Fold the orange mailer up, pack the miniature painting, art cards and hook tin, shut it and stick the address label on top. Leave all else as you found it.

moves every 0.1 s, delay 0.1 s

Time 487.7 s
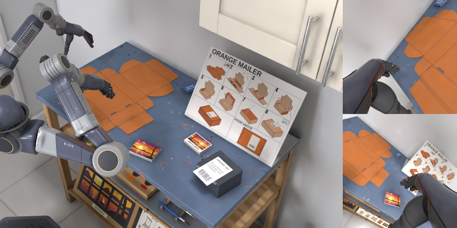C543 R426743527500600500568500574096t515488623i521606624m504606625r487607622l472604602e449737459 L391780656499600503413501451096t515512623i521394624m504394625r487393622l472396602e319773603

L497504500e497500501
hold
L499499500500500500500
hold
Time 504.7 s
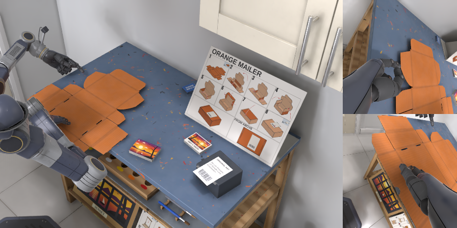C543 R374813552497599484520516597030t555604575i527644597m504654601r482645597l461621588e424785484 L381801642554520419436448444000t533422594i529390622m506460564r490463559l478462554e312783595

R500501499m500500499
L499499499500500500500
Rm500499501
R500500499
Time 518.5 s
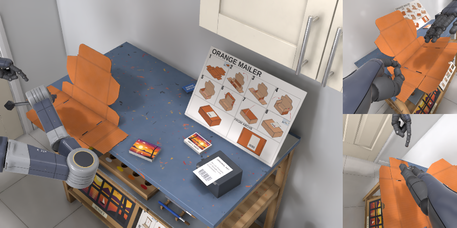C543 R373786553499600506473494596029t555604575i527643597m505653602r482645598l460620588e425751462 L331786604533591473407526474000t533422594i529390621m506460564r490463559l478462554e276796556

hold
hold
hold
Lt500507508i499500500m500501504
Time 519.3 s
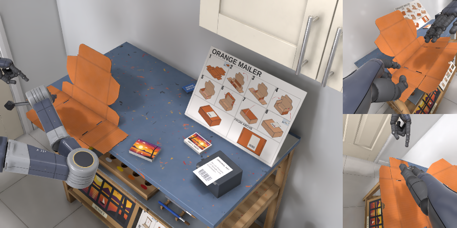C543 R373786553499600506473494596029t555604575i527643597m505653602r482645598l460620588e425751462 L331787604533591473407526474008t530448618i526391623m505460591r490462560l478462555e276796556

Lt490535496m501462509l501500502
Lt494517496m501481500r500500502
Lm500490499r500499502
Ll500499501
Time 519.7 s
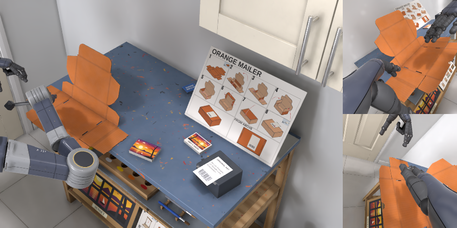C543 R373786553499600506473494596029t555604575i527643597m505653602r482645598l460620588e425751462 L331787604533591473407526474096t516509624i524396625m506400626r490461565l479462558e276796556

hold
Rt511492504i499496505m500498503r500499501 Ll500499501
Rt523467520i499486514m501487511r501479515l500495505
Rt514438538i498476520m501470520r504427519l506460517
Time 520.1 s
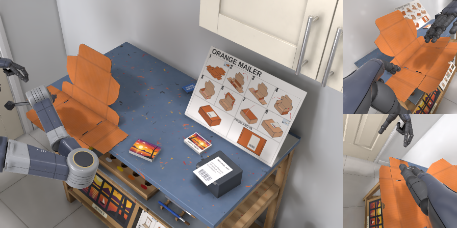C543 R373786553499600506473494596030t557603575i527642598m505653602r482644598l460620588e425751462 L331787604533591473407526474096t515512623i524396625m506394625r490460566l479461559e276796556

Rt480415545i498469521m502465519r507402484l515427499
Rt442414530m501468511r507423456l517429466
Rt449446514i499486507r504467455l506460456
Rt466470499m500491501l506491473
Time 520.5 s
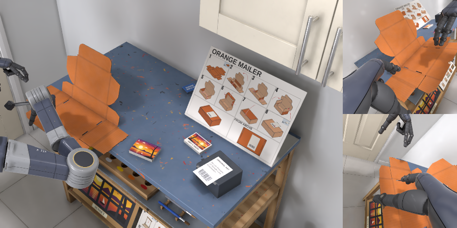C543 R373786553499600506473494596081t551518624i524612622m506616624r489545591l472548590e425751462 L331787604533591473407526474096t515512623i524396625m506394625r490460566l479461559e276796556

Rr500499493l504500494
R501500500t493502499i500495501m500495500r500500495l501500496 L501500497t500496501i500504500m500505500
R508501506500497500500t497514500i500488501m500487500 L507502488503501496500t500488501i500512500m500512500
R516503514499493500500i500487501m500487501 L515506476507502493500t500489501m500512500
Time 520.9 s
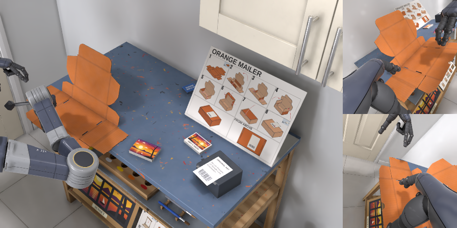C543 R373786553499600506473494596096t517490624i524605625m506606625r490540569l479538562e425751462 L331787604533591473407526474096t515512623i524397625m506395625r490460566l479461559e276796556

R524504520499490499500t499512500i500488500m500487500 L522509466509503490500t500487500i500507499m500512500
R529506524499488499500t500514500i500488500m500488500 L527510460511503488500t500488500i500508499m500511500
R531506526498487499500t500515500i500489500m500488500 L528511458512503487500t500492500i500504500m500504500r500500499
R532506527498487499500t500507500i500488500m500488500e497496524 L527511458511503486500m500502500
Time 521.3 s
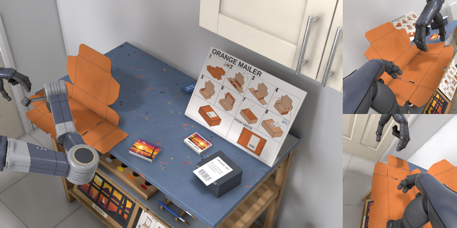C543 R382788560499600504462496592070t515506624i524590625m506591625r490540567l478539559e425751466 L339790593543589482410539480074t515498624i524409625m506409625r490460566l479461559e275802538

R532507527499488499500t500503500i500494500m500489500e495497527 L527512458511503486500t500494500i500503500m500503500
R530509526499488498500t500502500i500495500m500495500e493498528 L527514460511503487500t501484499i499508500m500509499r500500498l500499498
R525515521499490498500i500496500m500497500e492501526 L523520466509503490500t500497500i500502500m500502500r500500501l501500500
R519521516499492499500t500499500i500499500e491504521 L518526474507502492500t500504500r500500501l500500501
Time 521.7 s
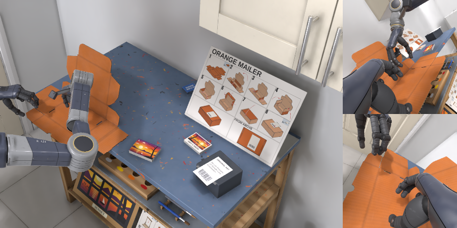C543 R398792574499600500443500582045t515516624i524577626m506576625r490540567l478539559e423749478 L354796573561579496421561495055t515486624i524416625m506416625r490460565l479461559e271802514

R511526509500495499500t500505499i500496499m500495499r500501499 L512531485504501495500
R504527504t500502500i500499500m500499500 L507533493i500499500m500499500
R501524501t500506500i500496500m500498500 L504530497t500502500
R500520499500500500500t500499500i500501500m500502500 L503525498
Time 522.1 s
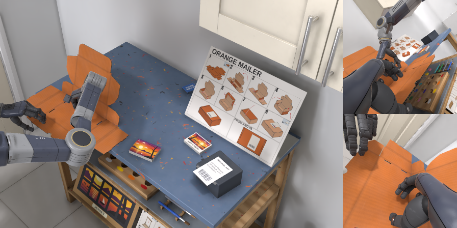C543 R403803579500600499437501577038t515520624i524573625m506573625r490540566l478539559e419753484 L360809566567574500426567500059t515490624i524415625m506415625r490460566l478461560e267800505

R500511499t500499500i500501500m500501500 L501515499
hold
R499499499
hold
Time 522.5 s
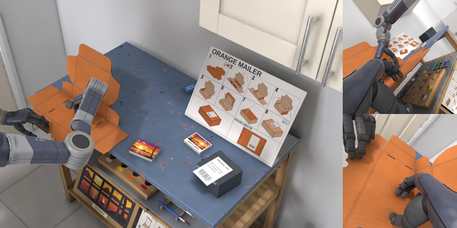C543 R404809579500600499436501577039t515520624i524574625m506574625r490541566l478539559e418756484 L361816565567574499426567500060t515490624i524415625m506415625r490460566l478461560e267800504

hold
hold
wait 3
R499503500 L504498504
R499507500 L508499509
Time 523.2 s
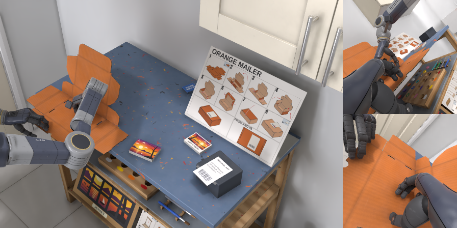C543 R404808578500600499437501577039t515520624i524574625m506574625r490541566l478539559e418756484 L361816565567574499426567500060t515490624i524415625m506415625r490460566l478461560e267800504

R500509500 L509500511
R500508499 L508498510
L504489506
R500509499m500501501 L501481502
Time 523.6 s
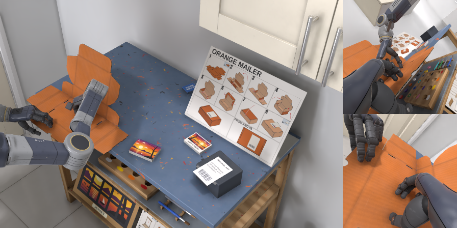C543 R403810579500600500437500577039t515520624i524574625m506574625r490541566l478539559e418757484 L365815569567574499426567500060t515490624i524415625m506415625r490460566l478461560e268801511

L503473503500500501500
Rt500500501 L506470505500500503500
Ri499502501m500502501 L510470510500501504500
L514472515501502505500
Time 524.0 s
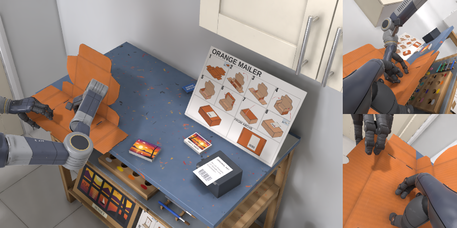C543 R403810579500600500437500577039t515519624i524573625m506573625r490541566l478539559e417757484 L366805571565576499424565500064t516494624i524415625m506415625r490460566l478461560e269802515

L518477519501505505500t498493500
L521484521500508504500t497491500
R499509497m501502500 L523493523501510504500t497490500
Rt500498500 L522501523501510504500t496489500
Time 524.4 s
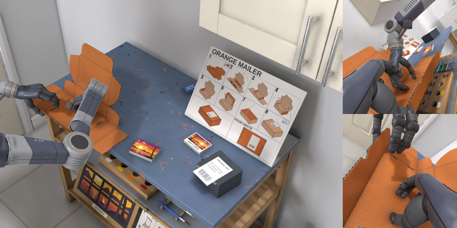C543 R404810579500600500437500578039t515520625i523574626m506574625r490541566l478539559e417757485 L373796578559580495420559506066t517497624i524415625m506415625r490460566l478461560e276802534

Ri502502500 L518506518501508504500t496489500
L513509513501506502500t495491500
L508507507501504500500t495491500
Lt494492500
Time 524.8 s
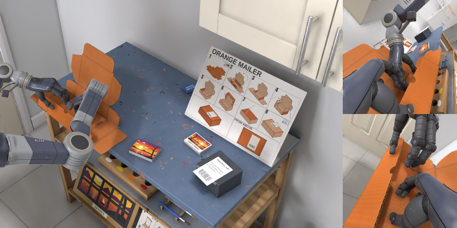C543 R404810579500600500437500578040t515520624i523574625m507575625r490541566l478539559e418757484 L380797586553584489418554517061t517492624i524415625m506415625r490460566l478461560e283798549

Rt501497501
Rm500500501
Lt495497500
Rm500499501 Lt495498500
Ri501501500 L501502501500500500500t495499500
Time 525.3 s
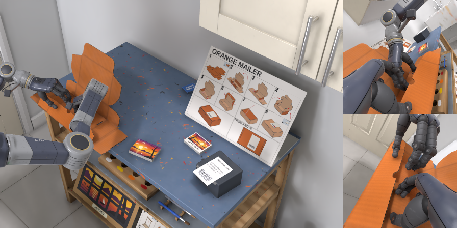C543 R404810579500600500437500578040t514520624i524575625m507575625r490541566l478539559e418757484 L381798586553584488418554518057t516487625i524415625m506415625r490460566l478461560e283798550

Ri501500500
Lt495500499
Rt502497500 Lt495501499
Ri499499500
Lt495502499
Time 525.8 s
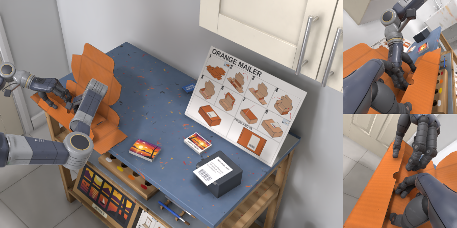C543 R403810579500600500437500577040t514519624i525575625m506574625r490541566l478539559e418757484 L381798586553584488418554518057t515488624i524415625m506415625r490460566l478461560e283798550

hold
Rt503497501i499499500 Lt495503500
hold
Ri499499500 Lt496503500
hold
Rm499500500 Lt496504500
hold
Rt504497501 Lt496505500
hold
Rm501500500
Lt497505499
hold
Rt505496500
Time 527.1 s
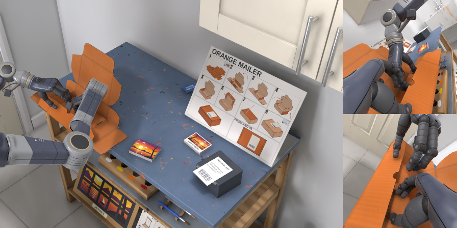C543 R403810579501600500437500577039t514520625i523574625m506574625r490541566l478539559e418757485 L382798586553584488418554518060t514490624i524415625m506415625r490460566l478461560e283798551

Ri501500500 L499502501
hold
hold
Ri500500501 Lt498503500
hold
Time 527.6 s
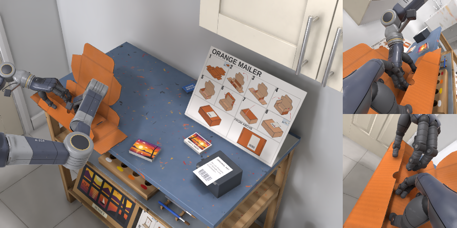C543 R404810579500600500437500577040t515519624i524574625m507574625r490541566l478539559e418757484 L381798586553584488418554518061t514492624i524415625m506415625r490460566l478461560e283798550

Lt498502500
Rt502498501
Lt498502501
Rt501498501i501501500 Lt498501501
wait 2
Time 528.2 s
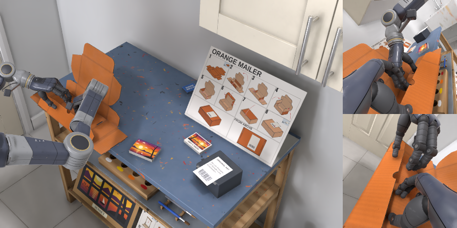C543 R404810579500600500437500578041t517518625i523574626m507574625r490541566l478539559e418757484 L381797586553584488418554518061t514492625i524415625m506415625r490460566l478461560e283798551

Rt500498501
Lt499501499
hold
Rt499498500
hold
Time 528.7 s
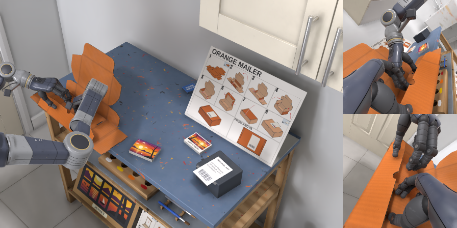C543 R403810579500600500437501578040t517519625i524574626m507574625r490541566l478539559e418757485 L381797586553584488418554518061t515491624i524415625m506415625r490460566l478461560e283798551

L499502499
L492497492500496498500
Rt498499500 L484492485500492496500
L479493479499490495500
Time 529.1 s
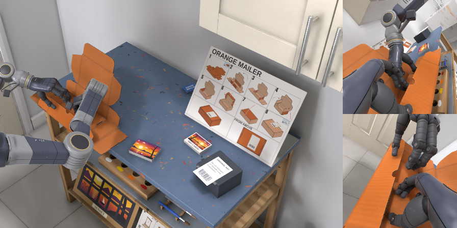C543 R403810579500600500437500578041t516518625i524574625m507574625r490541566l478539559e418757484 L380797585554583490418555516061t515491624i524415625m506415625r490460566l478461560e282799548

Rm499500500 L477494479499490496500t499500500
L477486488500493497500t500499500
Rt498499500 L479475499500496498500t501499500
Rt498499500 L483473506
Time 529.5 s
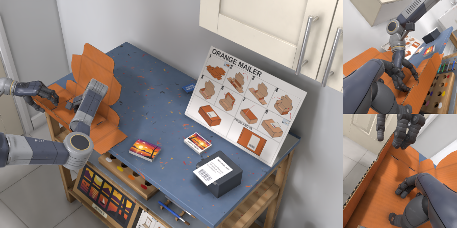C543 R403810579500600500437500578040t516519624i524575625m506574625r490541566l478539559e418757484 L370792578560580497420560504061t514492624i524415625m506415625r490460566l478461560e275802532

L488476509
Rt497500500 L494486505
hold
Rm501501501
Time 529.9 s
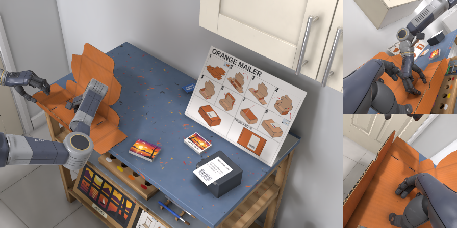C543 R403810579500600500437500578041t516518624i524574625m506574625r490541566l478539559e418757484 L365782580561579498421561503061t515491624i524415625m506415625r490460566l478461560e276802536

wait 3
Rt496500500
L501501500
Rt496501500i499500500
L500500500
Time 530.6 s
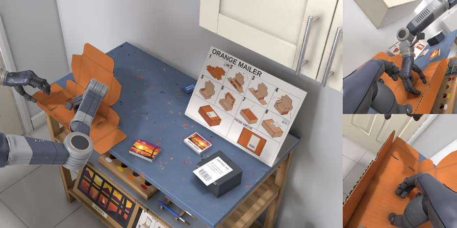C543 R403810579500600500437500578040t516519624i524574625m506574625r490541566l478539559e418757484 L365782580561579498421561503061t515491624i524415625m506415625r490460566l478461560e276802536

hold
Rt496501500
L501501507498498503500
Ri501500500 L503502520495495508500
Rm501502500 L504502529493493511500e507492534
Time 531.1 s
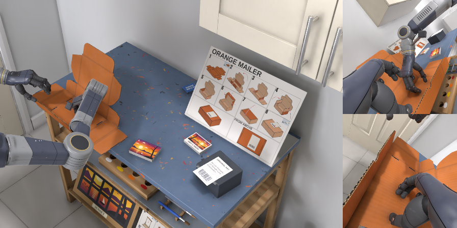C543 R403810579500600500437500578040t515519624i523574625m506574625r490541566l478539559e418757484 L365782582559580498420559501061t515491624i524415625m506415625r490460566l478461560e277802537

L504502533492491513500
Rt496501500 L503503534491490514500
L504503534491491514500
Rm500501501 L504503534492491513500
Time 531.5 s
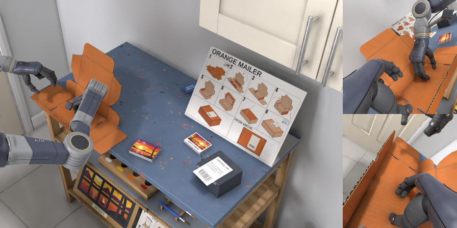C543 R403810579500600500437500578041t515519624i524575625m507575625r490541566l478539559e418757484 L366784597541591492410539482061t515491624i524415625m506415625r490460566l478461560e281797553

L504503534492490513500
L504503535492490513500
Rm499501501 L504503535492491514500
Rt496502500 L504504534492491514500
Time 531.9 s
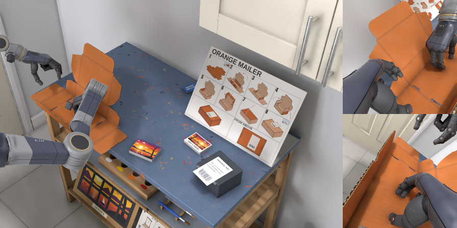C543 R403810579500600500437500578041t515519624i524574625m507575625r490541566l478539559e418757484 L368786613523596485408517465061t515491624i524415625m506415625r490460566l478461560e287788568

L505504535492491513500
L507509533492491513500
L510518531493492512500
L514529521495494508500
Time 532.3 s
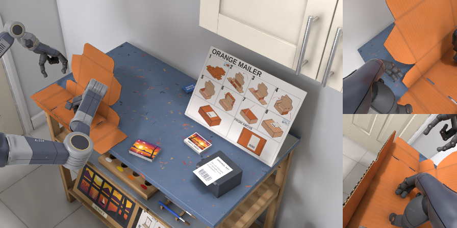C543 R403810579500600500437500578040t515519625i524574625m506575625r490541566l478539559e418757484 L369788626508596475411495454061t515491624i524415625m506415625r490460566l478461560e295775580

L517537505498497504500
Rt496502499 L510531490502499501500
L496515479505500500500
Rm500501501 L487502472508501500500
